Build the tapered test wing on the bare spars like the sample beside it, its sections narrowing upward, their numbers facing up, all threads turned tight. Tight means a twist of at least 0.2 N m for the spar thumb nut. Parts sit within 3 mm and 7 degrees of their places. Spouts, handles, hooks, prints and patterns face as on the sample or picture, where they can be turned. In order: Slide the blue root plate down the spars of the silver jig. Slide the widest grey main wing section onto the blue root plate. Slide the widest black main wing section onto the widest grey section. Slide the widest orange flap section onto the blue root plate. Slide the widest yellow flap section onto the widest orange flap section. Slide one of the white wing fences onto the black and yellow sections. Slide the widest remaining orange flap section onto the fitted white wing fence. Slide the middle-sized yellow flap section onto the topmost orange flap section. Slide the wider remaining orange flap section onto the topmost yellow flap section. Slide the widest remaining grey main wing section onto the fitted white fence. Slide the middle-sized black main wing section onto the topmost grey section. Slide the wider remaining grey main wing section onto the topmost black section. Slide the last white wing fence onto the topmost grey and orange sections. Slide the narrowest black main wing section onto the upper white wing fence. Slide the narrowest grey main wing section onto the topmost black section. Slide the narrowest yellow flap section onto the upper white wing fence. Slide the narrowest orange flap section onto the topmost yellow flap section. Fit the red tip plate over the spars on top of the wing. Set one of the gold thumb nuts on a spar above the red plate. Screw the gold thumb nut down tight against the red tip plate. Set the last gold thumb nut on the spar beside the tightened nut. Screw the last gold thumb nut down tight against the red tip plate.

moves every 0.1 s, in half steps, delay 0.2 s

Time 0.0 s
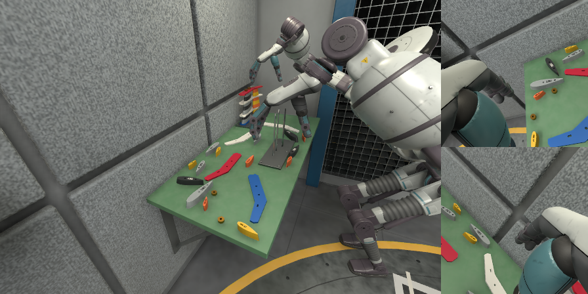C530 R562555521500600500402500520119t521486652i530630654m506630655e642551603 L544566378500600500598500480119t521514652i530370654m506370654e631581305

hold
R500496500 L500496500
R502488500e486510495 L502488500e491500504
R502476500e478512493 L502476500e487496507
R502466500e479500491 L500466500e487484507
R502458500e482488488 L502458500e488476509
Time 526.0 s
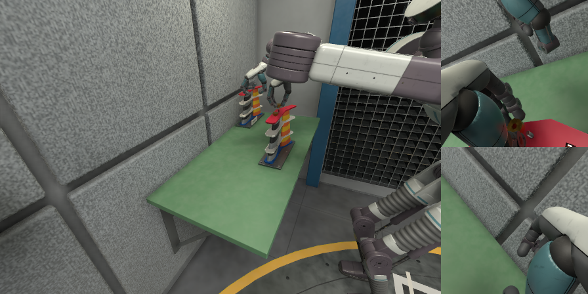C530 R547575528500600500401500512031t524522636i524594638m509554593e671550577 L574582495500600501599500486016t521462653i534425655m509425654e550517388

L503502505t504480494i497513496
L503506503
L500510502
L500510500
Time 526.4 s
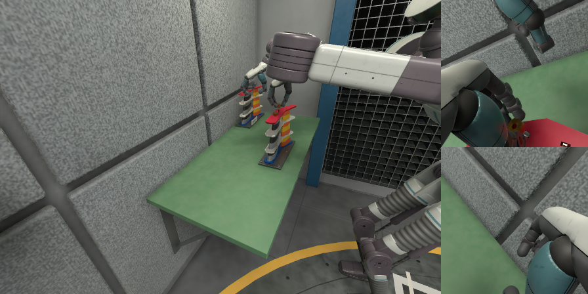C530 R547575528500600500401500512031t524522636i524594638m509554593e671550577 L575583497500600501599500485016t521462653i534425655m509425654e551517389

L500510500
L500510500
L500510500
L500510500
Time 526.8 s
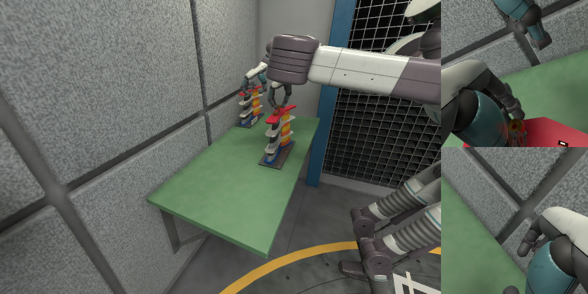C530 R547575528500600500401500512031t524522636i524594638m509554593e671550577 L575585497500600501599500485016t522462653i533425656m509425654e550518390

L500512500
L502512500
L502510500
L500510500
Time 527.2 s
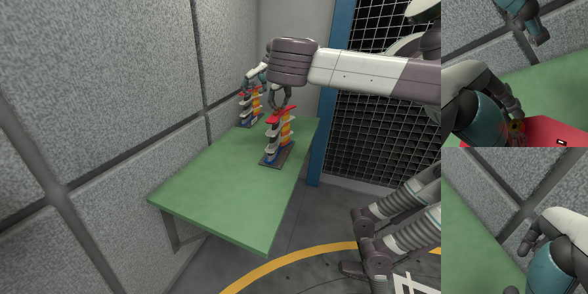C530 R547575528500600500401500512031t524522636i524594638m509554593e671550577 L575587497500600501599500485016t522462653i533425656m509425654e550520390

L500508500
L500498500
hold
L500500500
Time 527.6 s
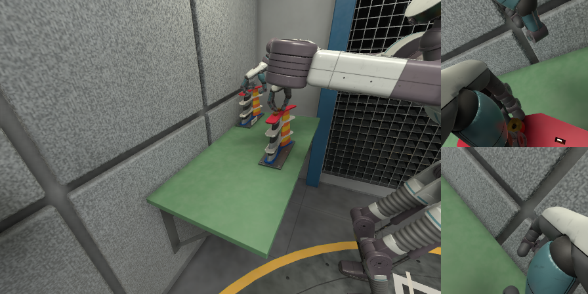C530 R547575528500600500401500512031t524522636i524594638m509554593e671550577 L576589497500600501599500485016t522462653i533425656m509425654e550521390

Lt502481494i498513495
hold
hold
L500500500t501488497i499508498m500504499
Lt500498500i500501500m500501500
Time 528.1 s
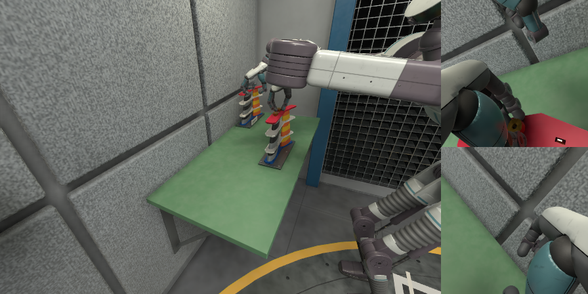C530 R547575528500600500401500512031t524522636i524594638m509554593e671550578 L575588497500600501599500485018t521463654i534424656m509425655e550521390

Lt500501500i500499500m500499500
hold
Lt500501500i499499500m500499500
Lm500499500
Lt500504500i500496500m500495500
Lt500507499i500490499m500491499
Lt500509500i500488499m500489500
Lt500507500m500491500
Lt500503500i500496500
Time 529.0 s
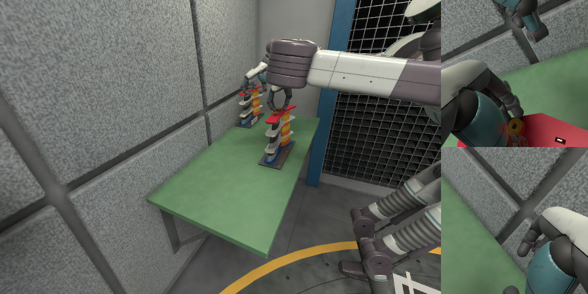C530 R547575528500600500401500512031t524522636i524594638m509554593e671550578 L576588497500600501599500485031t521469653i533417655m509418654e550521390

hold
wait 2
L494500501
L477502506498500499500
L468504502
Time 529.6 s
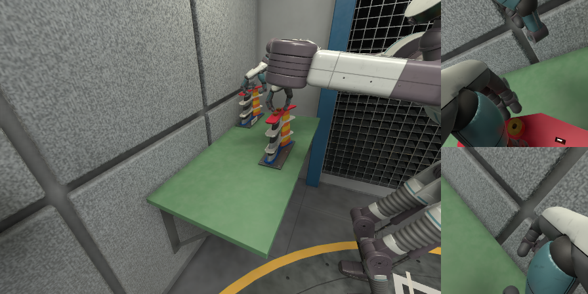C530 R547575528500600500401500512031t524522636i524594638m509554593e671550577 L575588497500600501599500485042t521473653i533410655m509411654e550521390

L472504487
L473502476
L469500477t500493499
L464500487t500491499e496494476
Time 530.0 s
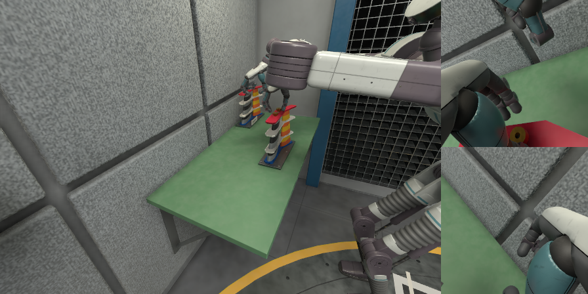C530 R547575528500600500401500512031t524522636i524594638m509554593e671550578 L571589497501600499599499485048t521479654i533410655m509411654e549522388

L463502501t502490499
L469500514
L477500522t501499500
L485500529t500502500
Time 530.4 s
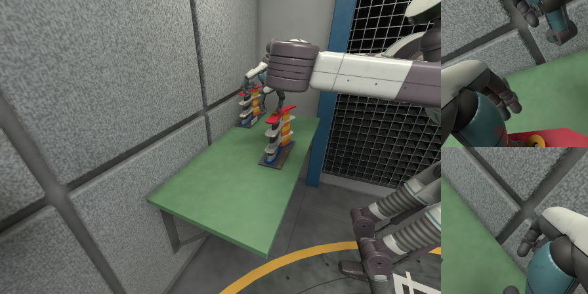C530 R547575527500600500401500512031t524522636i524594638m509554593e671550577 L564589494501600500599499485042t521472653i533410655m509411654e548522383

L496500532
L506500531t500502500
L517500527
L524500521e509492529
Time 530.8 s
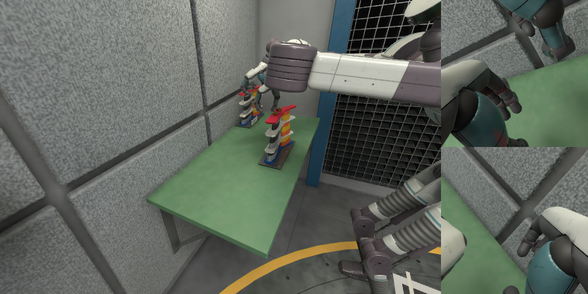C530 R547575528500600500401500512031t524522636i524594637m509554593e671550578 L560589500501600499599499485041t521472653i533410655m509411654e549523387

L532500510
L533498500
L530500488
L525500477t499502501
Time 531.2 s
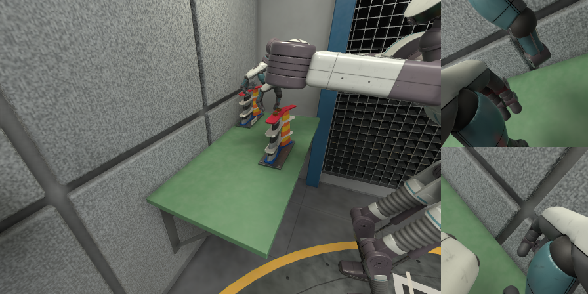C530 R547575528500600500401500512031t524522636i524594638m509554593e671550577 L565589504501600499599499485042t521473653i533410655m509411654e551522392

L517500469t498503501
L506500466t495504501
L492500463
L480502464t491499499e493492467
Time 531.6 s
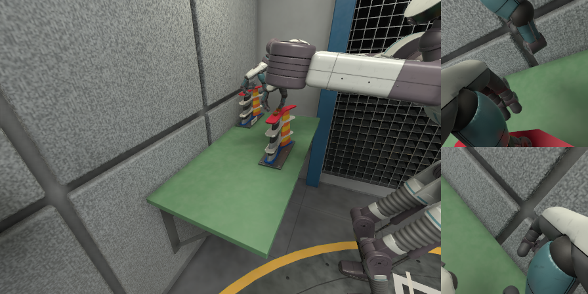C530 R547575528500600500401500512031t524522636i524594637m509554593e671550578 L571589501500600500599500485042t527472653i533410655m509411654e550522391

L468502473t492495499e494494469
L464500487t495492499
L463500501t499493499
L468500512t503497500
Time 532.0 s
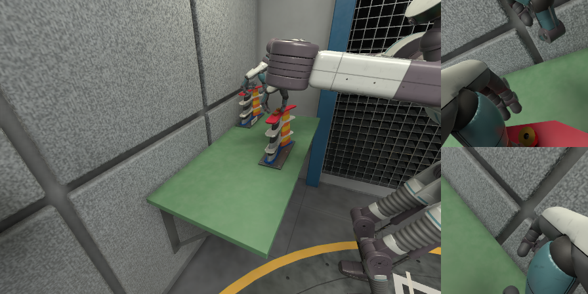C530 R547575528500600500401500512031t524522636i524594638m509554593e671550577 L568589494500600500599500485048t518478654i533410655m509411654e549521385

L474500521t504500500
L485500529
L496500532
L506500531e508498531
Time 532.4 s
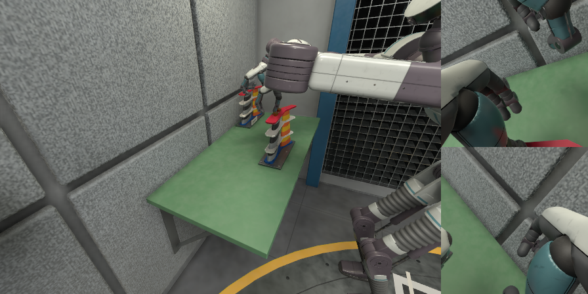C530 R547575528500600500401500512031t524522636i524594638m509554593e671550577 L561589496501600499599499485042t519472653i533410655m509411654e548522384

L516500529e510492532
L524500521
L532500510
L535502499
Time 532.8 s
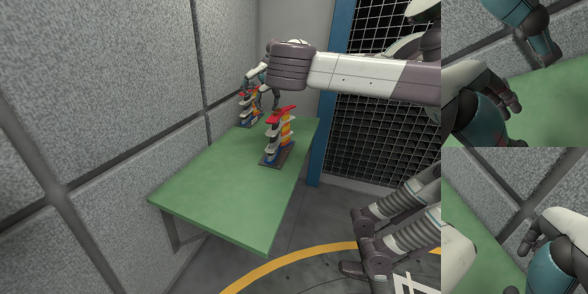C530 R547575528500600500401500512031t524522636i524594638m509554593e671549577 L562589503501600499599499485042t521473653i533410655m509411654e550522390

L530500488
L523500478
L517500469
L505500464t496503500
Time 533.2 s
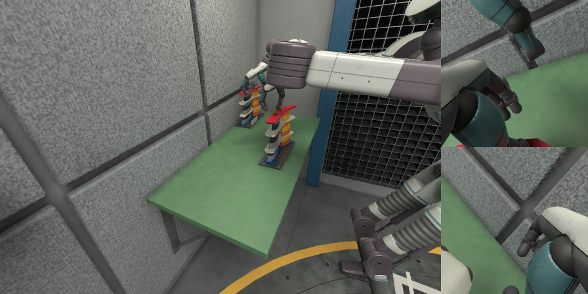C530 R547575528500600500401500512031t524522636i524594638m509554593e671549577 L569589503500600500599500485041t523471653i533410655m509411654e551522393

L492500463t493502500e491494465
L481500466t491499499e493490467
L468500473t492495499
L462500487t495492499
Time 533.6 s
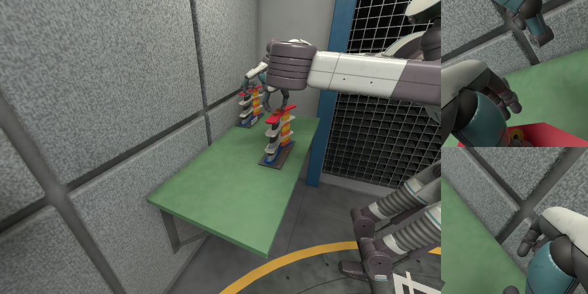C530 R548575528500600500401500512031t524522636i524594638m509554593e671549578 L571589497500600500599500485048t526479654i533410655m509411654e549522388

L463502499t499492499
L468500512t502497500
L475500523t503500500
L485500529t503501501
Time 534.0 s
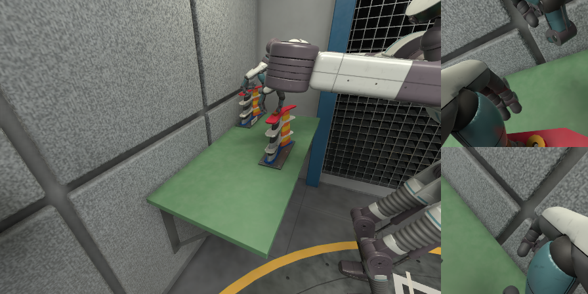C530 R547575528500600500401500512031t524522636i524594638m509554593e671549577 L564589494501600500599499485042t517473653i533410655m509411654e548522383

L496500532
L506500531
L516500529t501500500e508496531
L524500521e510490530
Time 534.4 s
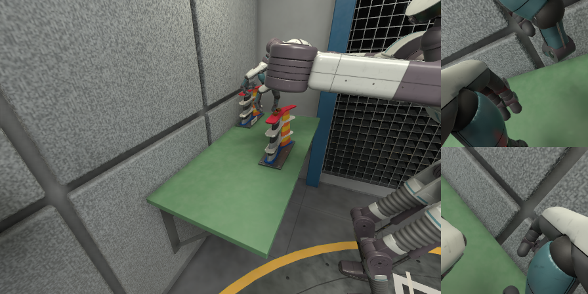C530 R547575528500600500401500512031t524522636i524594638m509554593e671549577 L561589499501600499599499485042t520473653i533410655m509411654e549523387

L532500510e508494523
L533496500
L530500488
L523500478
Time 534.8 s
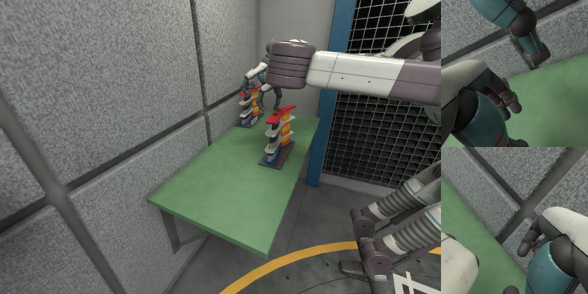C530 R547575528500600500401500512031t524522636i524594638m509554593e671549577 L565589504501600499599499485042t521473653i533410655m509411654e551522392

L517500469
L509500469t496503500
Lt492502500
Lt491499499
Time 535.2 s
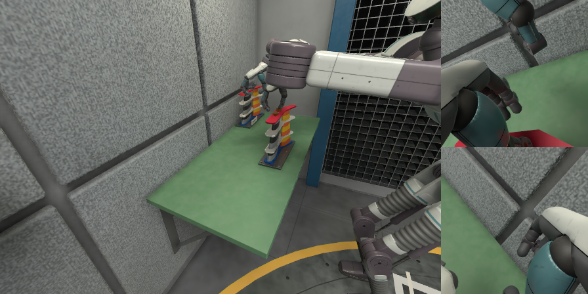C530 R547576528500600500401500512031t524522636i524594638m509554593e671549577 L571589501500600500599500485041t528472654i533410655m509411654e550522391

Lt492497499
L495502497t493495499
Lt495494499
Lt496493499
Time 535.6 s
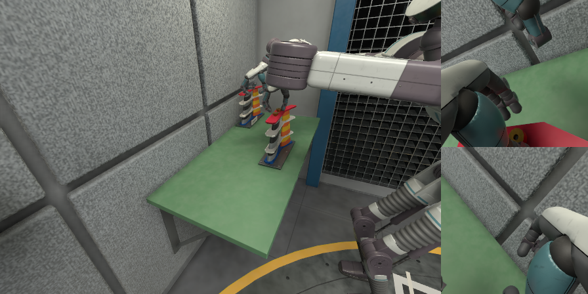C530 R547575528500600500401500512031t524522636i524594638m509554593e671549577 L572589498501600500599499485047t522478654i533410655m509411654e550522390

Lt498492499
Lt499491499
hold
Lt500490498
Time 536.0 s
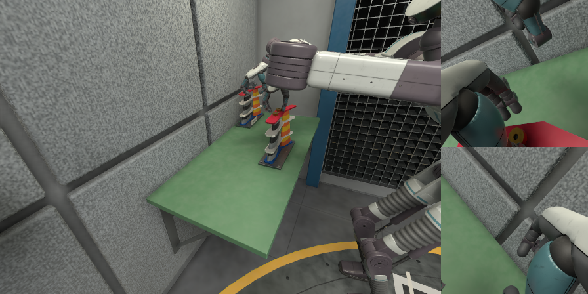C530 R547575528500600500401500512031t524522636i524594638m509554593e671549577 L572589498501600500599499485047t518478653i533410655m509411654e550522389

L493500496t501490498
L485502483t501489498
L475502475t501489498
L465502476t501488498
L461502485t502487499e496494476
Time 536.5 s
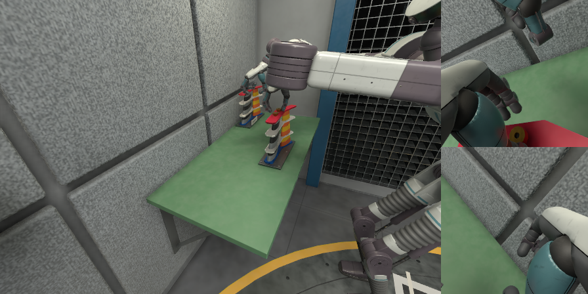C530 R548575528500600500401500512031t524522636i524594638m509554593e671549577 L571589497501600500599499485046t520477653i533410655m509411654e549522388

L461502500t504490499
L467500515t503498500
L475498523t501506501
L487498528t500508502
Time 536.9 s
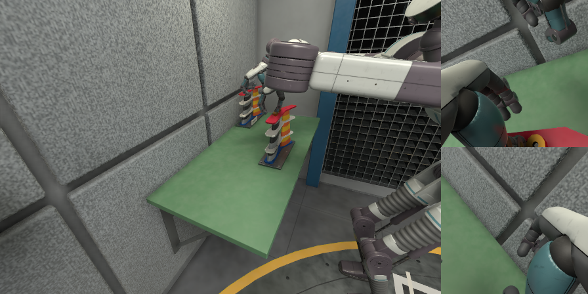C530 R547575527500600500401500512031t524522636i524594638m509554593e671550577 L564590493501600500599499485034t520465652i533410655m509411654e548522383

L496500532t500507501
L504500532
L515502527t500502500
L524500521e509492529
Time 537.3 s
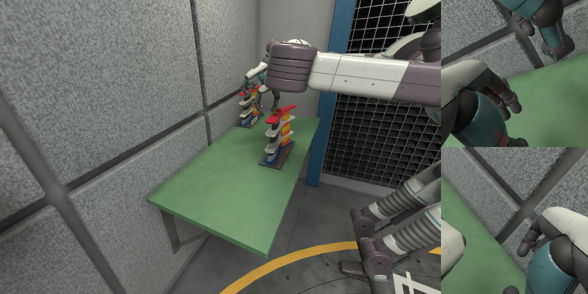C530 R547575528500600500401500512031t524522636i524594637m509554593e671550578 L561589499501600499599499485040t521471653i533410655m509411654e549523387

L532500510
L535498499
L532500488
L524500479
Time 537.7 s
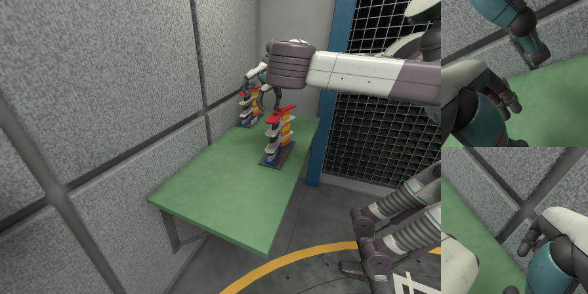C530 R547575528500600500401500512031t524522636i524594638m509554593e671550577 L565589504501600499599499485042t521473653i533410655m509411654e551522392

L515500469
L505500464t496503500
L492500463t492502500
L481500466t491499500e493492467
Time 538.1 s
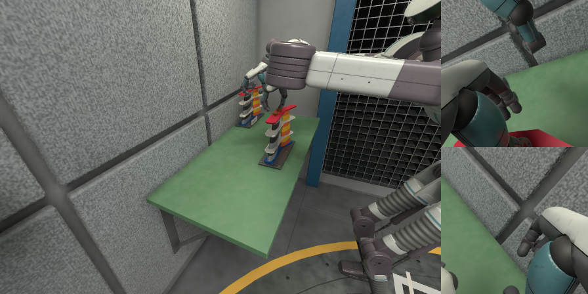C530 R547575528500600500401500512031t524522636i524594638m509554593e671550578 L571589501500600500599500485042t527472653i533410655m509411654e550522391

L468502473t492495499
L462502487t495492499
L461502500t499492499
L468500512t503497500
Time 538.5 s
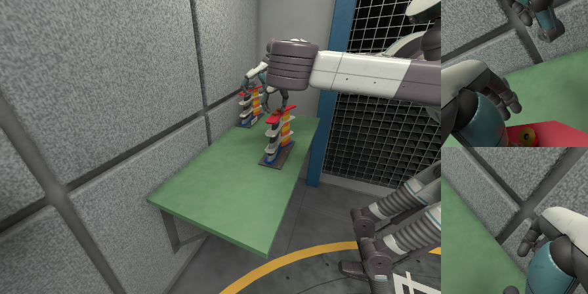C530 R547575528500600500401500512031t524522636i524594638m509554593e671549577 L568589494500600500599500485048t519479654i533410655m509411654e549521385

L477500522t504500500
L487500528
L496500532
L504500532
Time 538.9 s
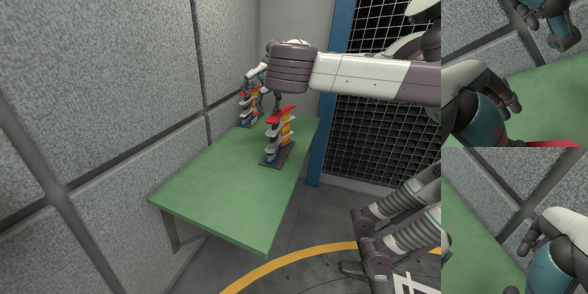C530 R547575528500600500401500512031t524522636i524594638m509554593e671549577 L561589496501600499599499485042t520472653i533410655m509411654e548523384

L516500529e507496529
L524500521e510490530
L532500510
L533498500
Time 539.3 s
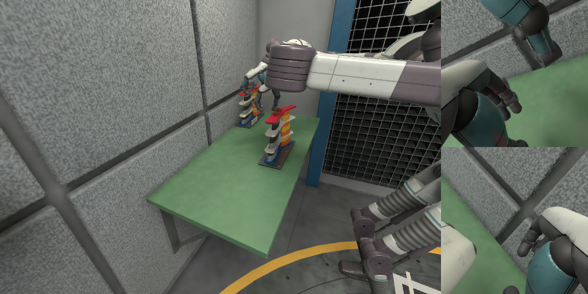C530 R547575528500600500401500512031t524522636i524594638m509554593e671549577 L562589503501600499599499485042t521473653i533410655m509411654e550523390

L530498488
L525500477
L517500469
L506500466t496503501
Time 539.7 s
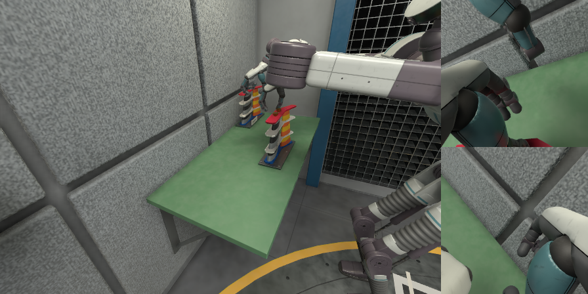C530 R547575528500600500401500512031t524522636i524594638m509554593e671550578 L569589503500600500599500485041t523472653i533410655m509411654e551522393

L492500463t493502500
L480500464t492498500
L468502473t492495499e493492467
L462502487t495492499e496494476
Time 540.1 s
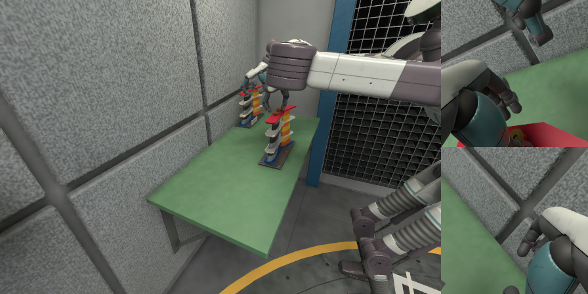C530 R548575528500600500401500512031t524522636i524594638m509554593e671550578 L571589497500600500599500485048t526479654i533410655m509411654e549523388

L461500502t498492499
L468502512t502497500
L474500521t503500500
L484500527t504501500
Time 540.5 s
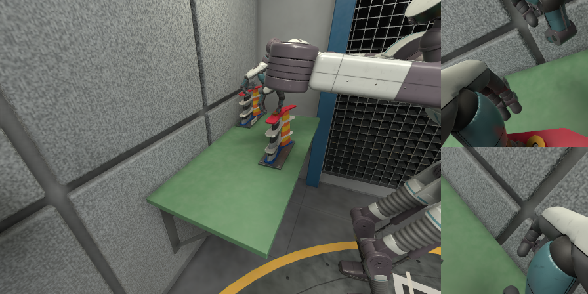C530 R547575528500600500401500512031t524522636i524594638m509554593e671550577 L564589494501600500599499485042t517473653i533410655m509411654e548522383

L496500532
L506500531
L518500528e511492534
L524500523e509492529
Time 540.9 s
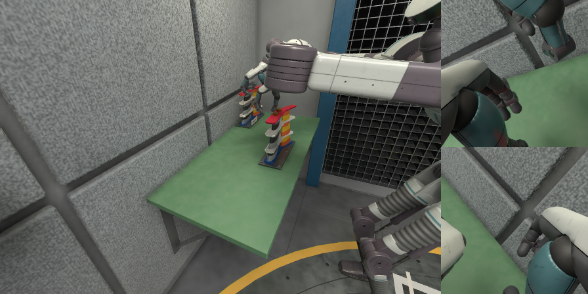C530 R547575528500600500401500512031t524522636i524594638m509554593e671550577 L560589499501600499599499485042t521473653i533410655m509411654e549523387

L532498510
L534502497
L530500488
L524500479
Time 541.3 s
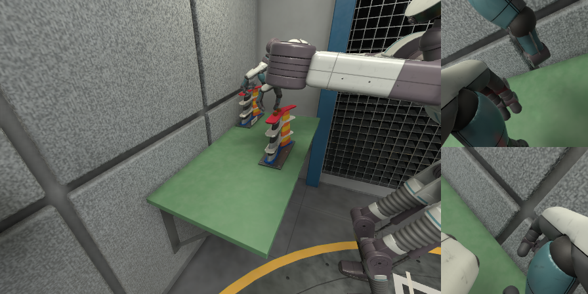C530 R547575528500600500401500512031t524522636i524594638m509554593e671549577 L565589504501600499599499485042t522473653i533410655m509411654e551522392

L517500471t498502501
L506500466t496503500
L492500461t493502500e491496465
L480500464t491499499e493492467
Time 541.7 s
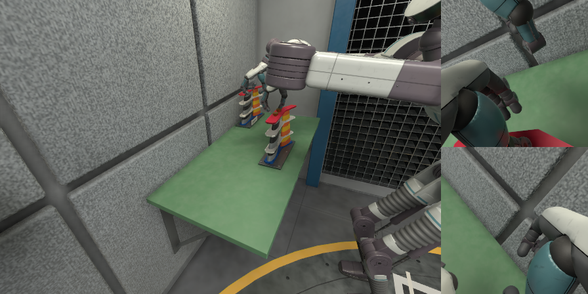C530 R547575528500600500401500512031t524522636i524594638m509554593e671549577 L571589501500600500599500485041t527472653i533410655m509411654e550523391

L468500473t492495499
L462500487t495493499
L461504500t499492499
L468500512t502497500
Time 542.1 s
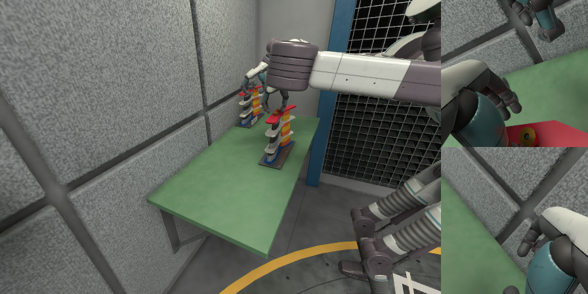C530 R547575528500600500401500512031t524522636i524594637m509554593e671549577 L568589494500600500599500485048t518479653i533410655m509411654e549522385

L477498522t504500500
L487500528
L496500532
L504500532e508496533
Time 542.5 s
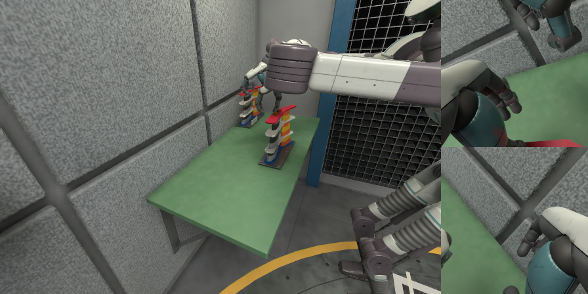C530 R547575528500600500401500512031t524522636i524594638m509554593e671549577 L561589496501600499599499485041t519472653i533410655m509411654e548523383

L516500529e508496531
L524500521e509494529
L532498510e507494521
L533498500
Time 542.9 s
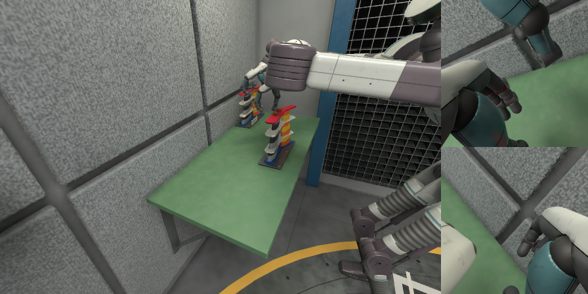C530 R547576528500600500401500512031t524522636i524594638m509554593e670550578 L562590503501600499599499485042t521473653i533410655m509411654e550523390

L532504488
L524498479
L517500469t498502501
L509500469
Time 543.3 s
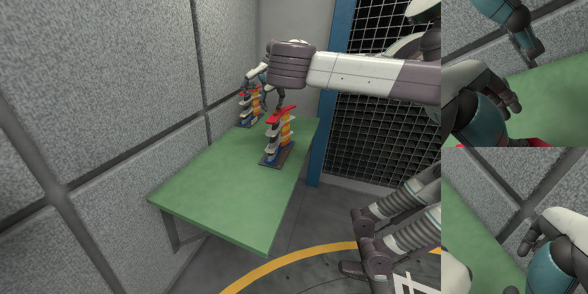C530 R547575528500600500401500512031t524522636i524594638m509554593e671550577 L569589503500600500599500485041t523472653i533410655m509411654e551522393

L501500479t493501500
Lt492498500
Lt493497499
Lt494495499
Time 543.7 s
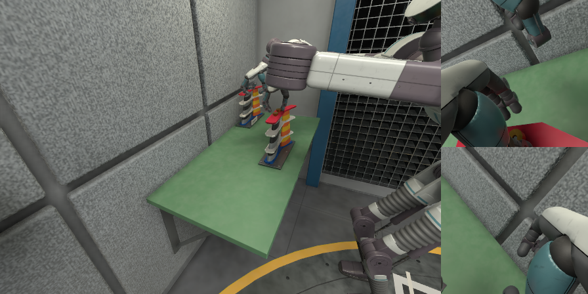C530 R548575528500600500401500512031t524522636i524594637m509554593e671550578 L572589498500600500599500485046t525477654i533410655m509411654e550522390

Lt496494499
Lt497493499
Lt498492499
Lt498491498
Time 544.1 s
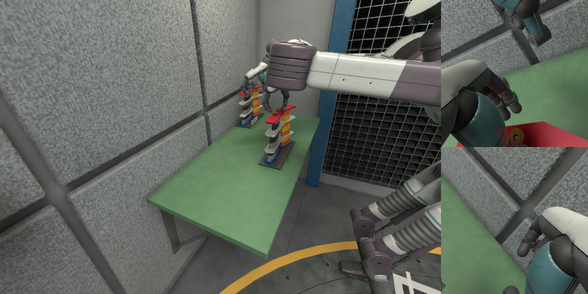C530 R547575528500600500401500512031t524522636i524594638m509554593e671550577 L572589498501600500599499485047t520478654i533410655m509411654e550522390

Lt498491498
L493500498t499490498
L488500486t499490498
L479502474t499489499
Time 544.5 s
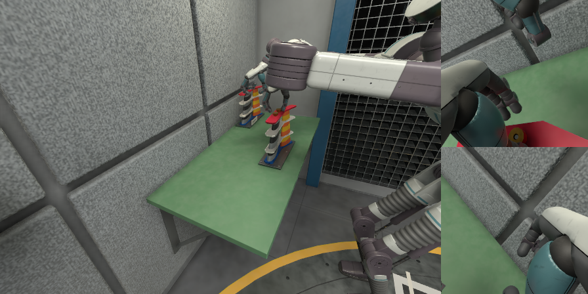C530 R547575528500600500401500512031t524522636i524594638m509554593e671550577 L572589498501600500599499485046t520477653i533410655m509411654e550523390

L468502473
L462500481t500488499e494494470
L462502495t503490499
L465502509t503498500
